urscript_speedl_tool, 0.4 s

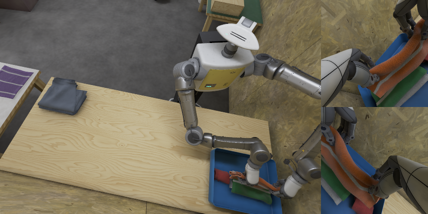R 566 945 -6, -2 100 -3, -5 -3 -100, 4, tips 16 36 135, 25 55 136, 8 57 137, -12 52 132. L 733 944 -57, -1 100 -3, 51 3 86, 2, tips 18 -49 133, 24 -72 133, 6 -62 140, -11 -60 131. Base. Camera 1150, 7 90 42, 100 -8 0

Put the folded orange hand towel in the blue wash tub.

speedl(in_tool([0.101, -0.009, 0.072, 0.16, 0.04, -0.01]), a=5) # right
rq_move(255) # right
set_thumb([0.000, 0.000, 0.000]) # right
set_index([0.000, 0.000, 0.000]) # right
set_middle([0.000, 0.000, 0.000]) # right
set_ring([0.000, 0.000, 0.000]) # right
speedl(in_tool([-0.087, 0.059, 0.074, -0.16, 0.04, 0.00]), a=5) # left
rq_move(255) # left
set_thumb([0.000, 0.000, 0.000]) # left
set_index([0.000, 0.000, 0.000]) # left
set_middle([0.000, 0.000, 0.000]) # left
set_ring([0.000, 0.000, 0.000]) # left
set_base([0.000, 0.000, 0.000])
